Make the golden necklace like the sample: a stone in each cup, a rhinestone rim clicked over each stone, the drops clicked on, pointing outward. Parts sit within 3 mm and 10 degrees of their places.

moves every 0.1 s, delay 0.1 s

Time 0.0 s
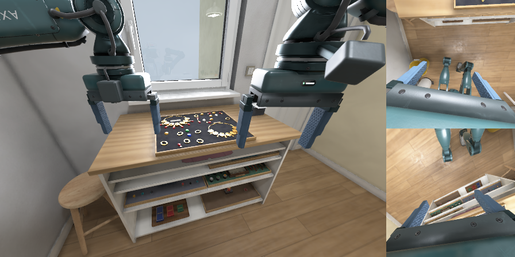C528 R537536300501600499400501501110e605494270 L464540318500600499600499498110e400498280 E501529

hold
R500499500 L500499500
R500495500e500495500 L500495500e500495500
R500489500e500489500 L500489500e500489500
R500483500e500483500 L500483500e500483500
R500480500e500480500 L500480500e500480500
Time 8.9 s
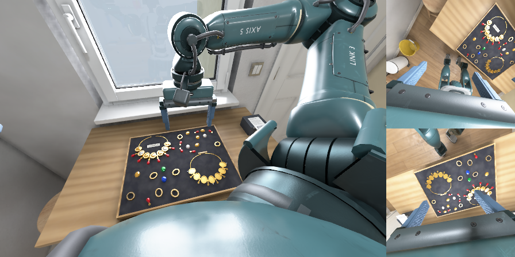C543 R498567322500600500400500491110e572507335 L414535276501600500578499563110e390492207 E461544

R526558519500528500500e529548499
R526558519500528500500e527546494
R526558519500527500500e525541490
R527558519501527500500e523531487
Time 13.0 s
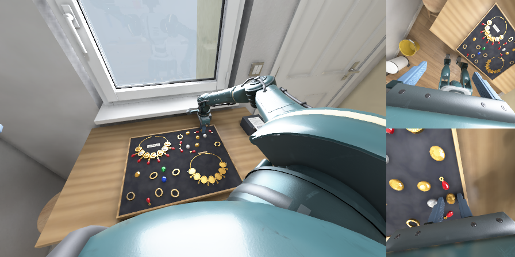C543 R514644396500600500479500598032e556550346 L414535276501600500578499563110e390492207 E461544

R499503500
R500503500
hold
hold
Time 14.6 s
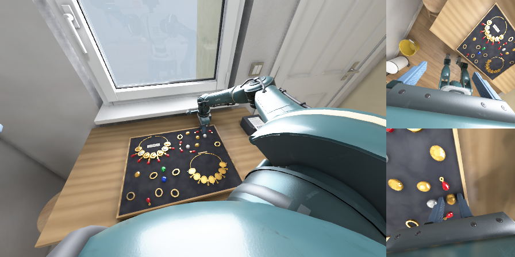C543 R514645396500600500479500598032e555550346 L414535276501600500578499563110e390492207 E461544

hold
hold
hold
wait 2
R500494500
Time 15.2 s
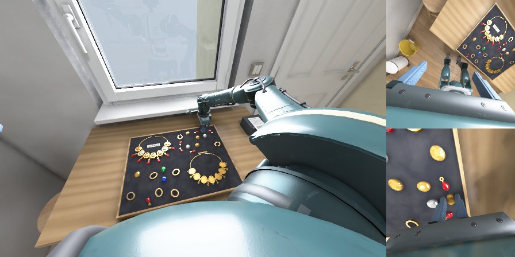C543 R514645396500600500479500598021e555550346 L414535276501600500578499563110e390492207 E461544

R500487498
R498485490500499500500
R495487478500497500500
R490488459500495500500
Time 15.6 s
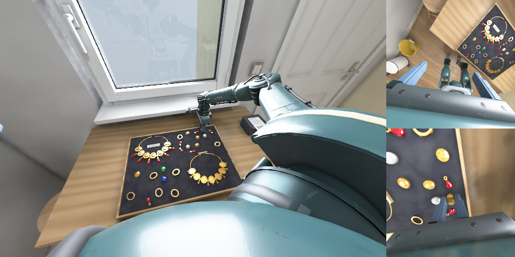C543 R514640393500600500477500597021e558548346 L414535276501600500578499563110e390492207 E461544

R486489441500493500500e523484495
R484492431499492500500e519486495
R483496430499492500500
R483500429499492500500
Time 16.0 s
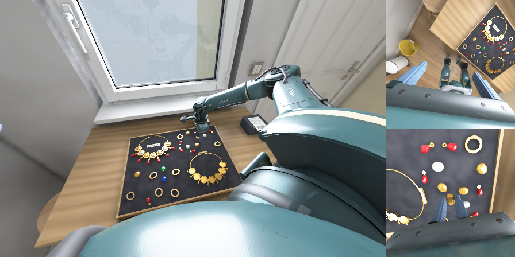C543 R508635369500600501468499595021e567541344 L414534276501600500578499563110e390492207 E461544

R483503429499491500500
R483505431499491500500
R484507436500492500500
R488507449500494500500
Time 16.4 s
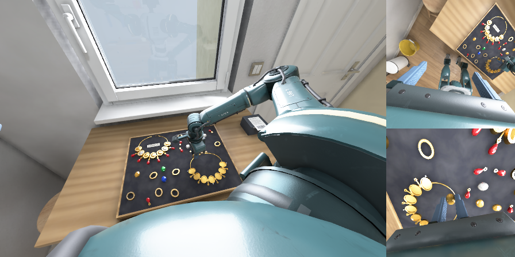C543 R501636340500600500456500590021e566542344 L414534276501600500578499563110e390492207 E461544

R491506463499496500500e483503505
R495504480499498500500e490502503
R498502492e495501501
hold
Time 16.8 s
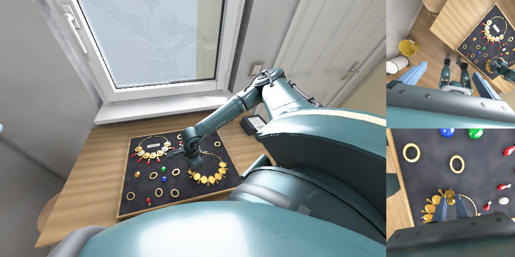C543 R498639327500600500452500588021e560544346 L414535276501600500578499563110e390492207 E461544

hold
R500500500
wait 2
R500503500
R501506500
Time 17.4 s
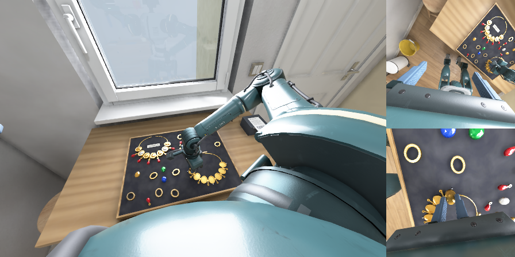C543 R498639326500600500452500588021e560545346 L414535276501600500578499563110e390492207 E461544

R501508499
R501507500
R500506500
R500504500
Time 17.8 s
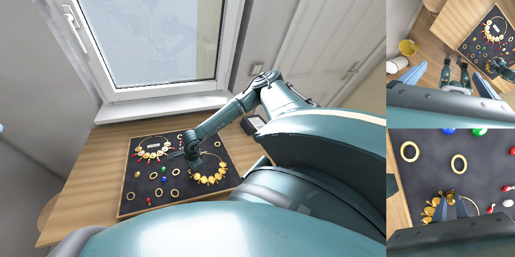C543 R499642326500600500452500588021e559546346 L414535276501600500578499563110e390492207 E461544

R500504500
R500503500
R500502500
hold
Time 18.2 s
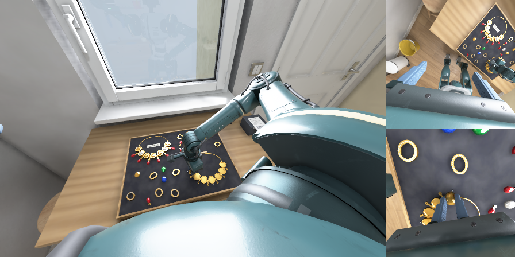C543 R498644326500600500452500588021e558547346 L414535276501600500578499563110e390492207 E461544

hold
R500501500500500500510
R500501500500500500505
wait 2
R500497500
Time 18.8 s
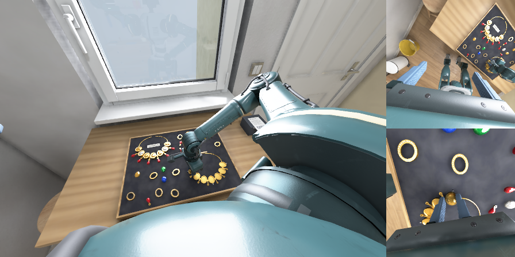C543 R498644326500600500452500587026e558547346 L414535276501600500578499563110e390492207 E461544

R500491500
R499487505500502500500
R498486514500506500500
R497488530500512500500
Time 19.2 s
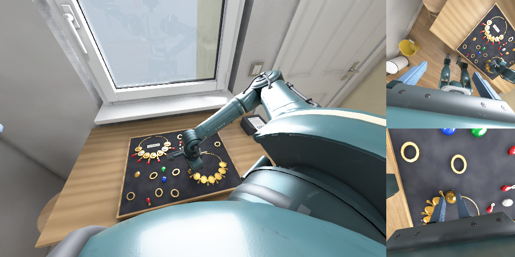C543 R498641327500600500452500588026e560546346 L414535276501600500578499563110e390492207 E461544

R495490548500519500500
R494494559500523500500
R494499561500525500500e494497502
R495504553500522500500e488500503
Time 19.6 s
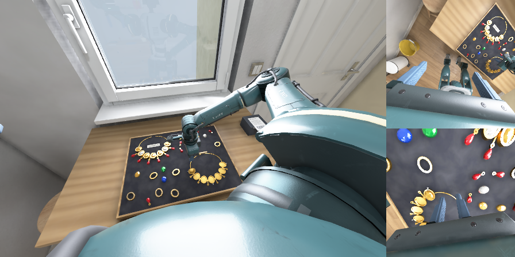C543 R496637345500600500475500597026e561543345 L414535276501600500578499563110e390492207 E461544

R495506541500517500500
R497505526501510500500
R499503512501505500500
R500501504
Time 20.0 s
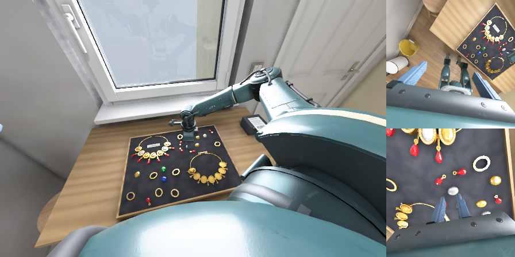C543 R494638362500600500501500600026e557544346 L414535276501600500578499563110e390492207 E461544

hold
hold
hold
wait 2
R497506500500499500511
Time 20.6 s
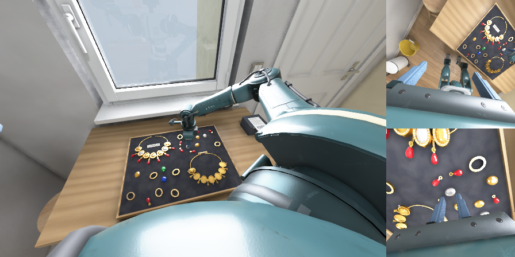C543 R494639363500600500502500600026e557544347 L414535276501600500578499563110e390492207 E461544

R494511500500498500500
R494513500500498500500
R497511501
R499507500
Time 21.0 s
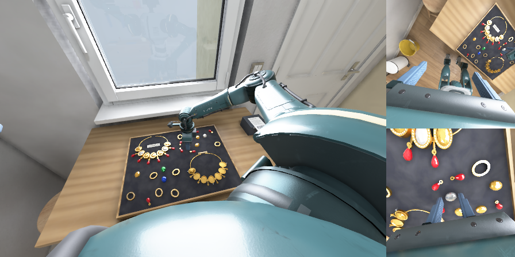C543 R492643363500600500500500600037e554546347 L414535276501600500578499563110e390492207 E461544

R500504500
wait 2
R500500500
hold
R500500500500499500484
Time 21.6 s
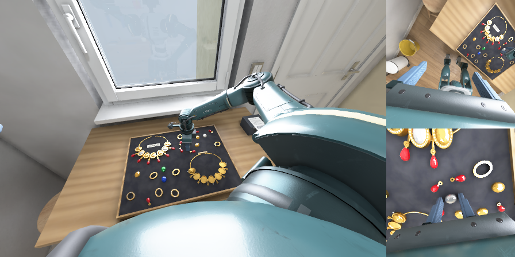C543 R492644364500600500500500600037e553547347 L414535276501600500578499563110e390492207 E461544

hold
R500500500500500500500
hold
hold
hold
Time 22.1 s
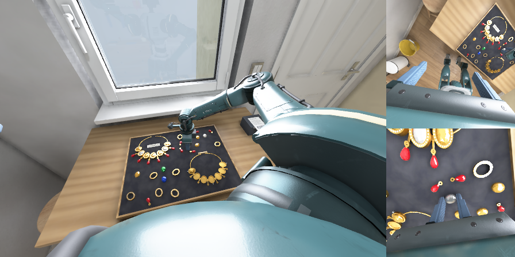C543 R492644364500600500499500600027e553547347 L414535276501600500578499563110e390492207 E461544

R500494500
R500487499500501500500
R502484492500504500500
R505486481500508500500
R509488466500514500500
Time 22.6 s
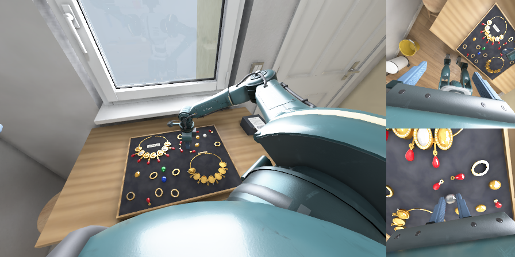C543 R493640362500600500502500600027e555545347 L414535276501600500578499563110e390492207 E461544

R513490453500520500500e519493496
R515494446500524500500e520497495
R515498445499525501500e516501495
R515504445499524500500
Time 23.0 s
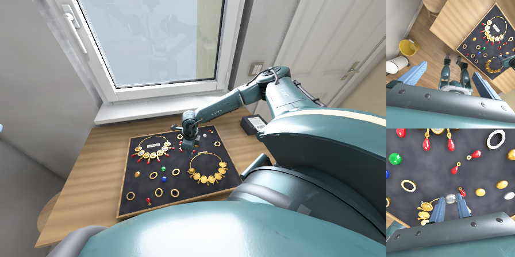C543 R497636345500600501527499596027e563543345 L414535276501600500578499563110e390492207 E461544

R514507449499523500500
R511507459500519500500
R508506471500513500500
R504503484499507500500
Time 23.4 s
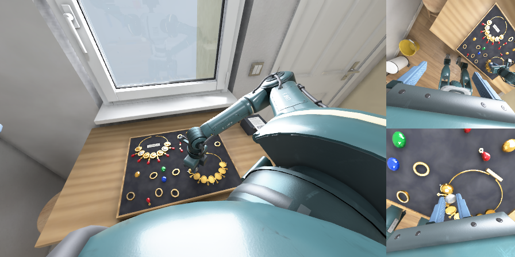C543 R503638324500600501556500583027e566546344 L414535276501600500578499563110e390492207 E461544

R501502494499503500500
R500501499
hold
hold
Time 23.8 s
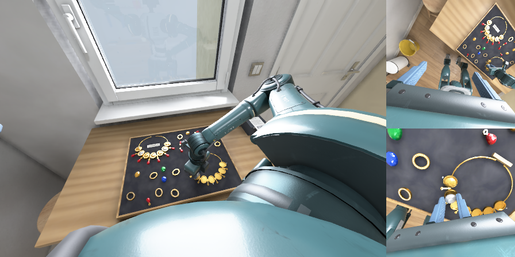C543 R504639320500600500561500579027e566548343 L414535276501600500578499563110e390492207 E461544

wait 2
R500503500
R500507501
R500508501500501500500
R500507500
R500505500
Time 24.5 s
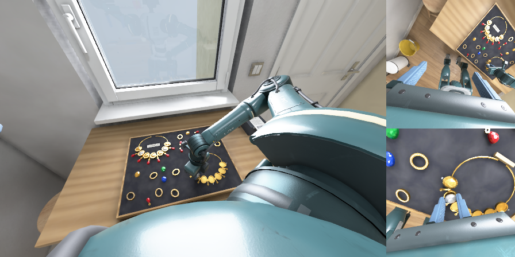C543 R504641320500600500562500579027e566549343 L414535276501600500578499563110e390492207 E461544

R500504500
R500504500
R500504500
hold
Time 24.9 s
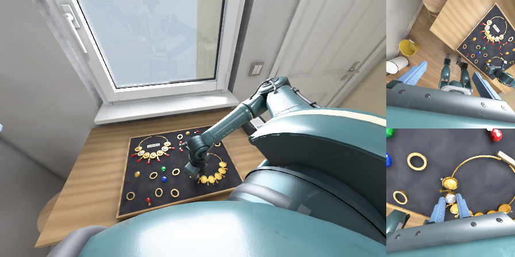C543 R504643320500600500562500578027e565550344 L414535276501600500578499563110e390492207 E461544

hold
R500501500500500500510
hold
hold
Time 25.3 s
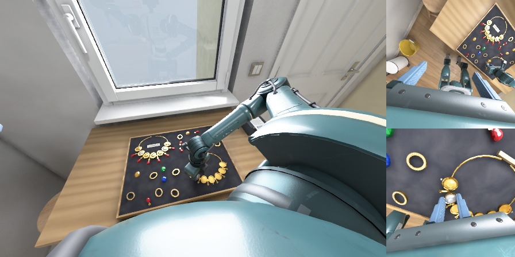C543 R504643320500600500562500578031e565550344 L414535276501600500578499563110e390492207 E461544

hold
R499497500
R499491500
R494487500500499500500e496493502
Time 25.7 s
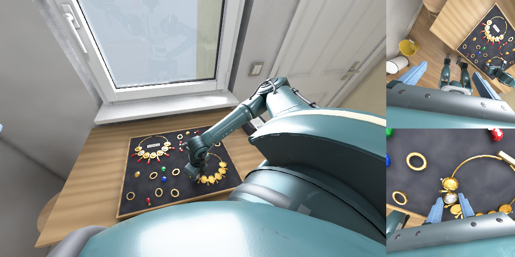C543 R504643320500600500562500578037e565550344 L414535276501600500578499563110e390492207 E461544

R485487500500497500500e487493505
R469488501500494500500e470497508
R450489501500490500500e452499510
R436491501500488500500e439499509
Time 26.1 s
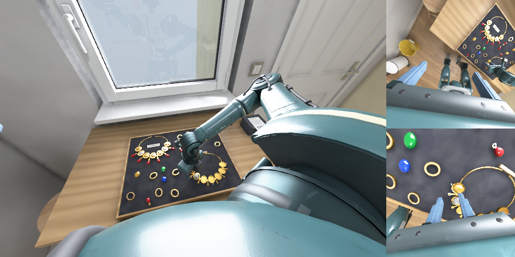C543 R495638320500600500557500582037e559548346 L414535276501600500578500563110e390492207 E461544

R431493501500487500500
R430497501500487500500
R431500501500488500500
R432504501500488500500
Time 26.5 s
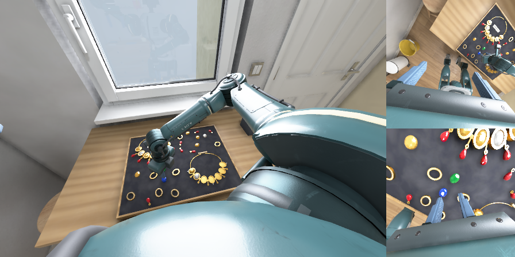C543 R466636320501600500541500591037e533548347 L414535276501600500578500563110e390492207 E461544

R434506501500488501500
R443507501500489501500
R458506501501492501500
R474504501501495501500
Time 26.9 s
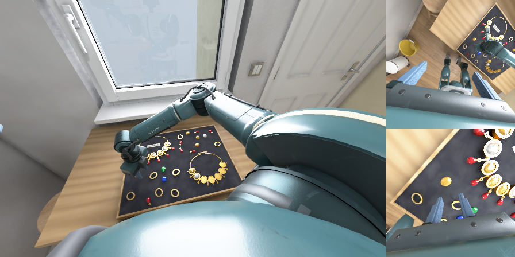C543 R441638321501600500526500597037e510553340 L414535276501600500578500563110e390492207 E461544

R488503502
R496502502500499500500
hold
hold
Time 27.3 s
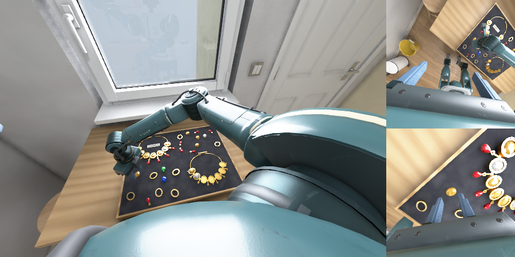C543 R436639321500600500522500598037e503554337 L414535276501600500578500563110e390492207 E461544

hold
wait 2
R497507502500493500500
R495514504500487500500
R496515503500488500500
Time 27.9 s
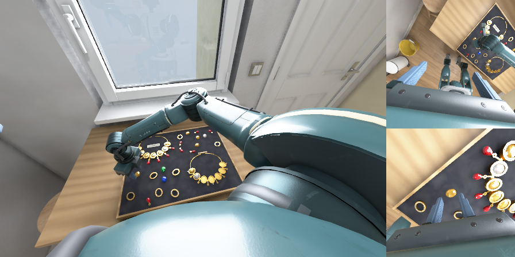C543 R435641322500600500516500599037e503555336 L414535276501600500578499563110e390492207 E461544

R498511502500493500500
R499507501
R499505500
R500504500
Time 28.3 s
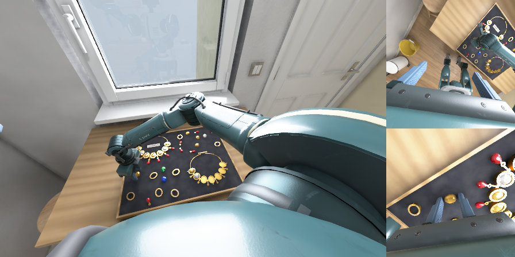C543 R434645322500600500507500600037e501558335 L414535276501600500578499563110e390492207 E461544

R500503500
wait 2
R500499500
R500497500
R500496500
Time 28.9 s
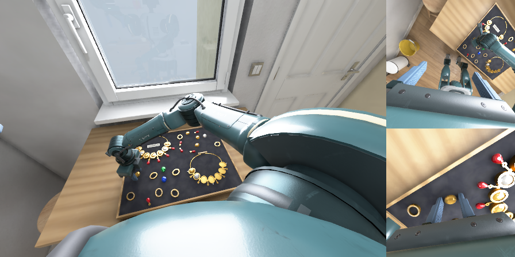C543 R434645322500600500507500600037e501558334 L414535276501600500578499563110e390492207 E461544

hold
hold
hold
R500500500500500500484
hold
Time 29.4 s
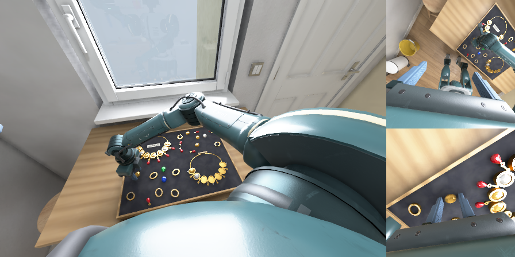C543 R434644322500600500507500600037e501558335 L414535276501600500578499563110e390492207 E461544

hold
hold
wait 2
R500494500
R502488500
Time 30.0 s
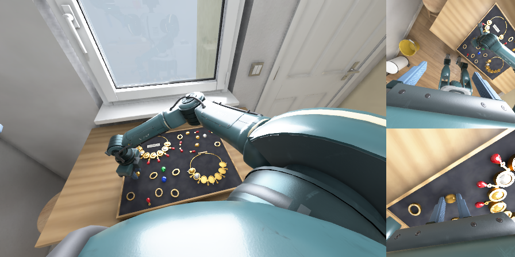C543 R434644322500600500507500600027e501558335 L414535276501600500578499563110e390492207 E461544

R509485499
R521487498500501500500
R539489497500502500500e531485519
R554490496500503500500
